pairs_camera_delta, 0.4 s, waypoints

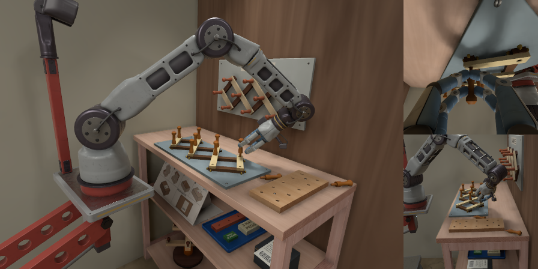R 171 50 909, -68 57 46, -39 25 -88, 0, tips 18 -8 144, 18 5 143, -18 12 146, -18 -11 146. Base. Camera 371, 2 -96 -28

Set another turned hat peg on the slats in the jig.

position x=+0 y=+11 z=+3 rotation rx=+0.0 ry=+0.0 rz=+0.0 thumb thumb_x=+0 thumb_y=+6 thumb_z=-3 index index_x=+0 index_y=-9 index_z=-5 middle middle_x=+0 middle_y=-16 middle_z=-8 ring ring_x=+0 ring_y=+17 ring_z=-8
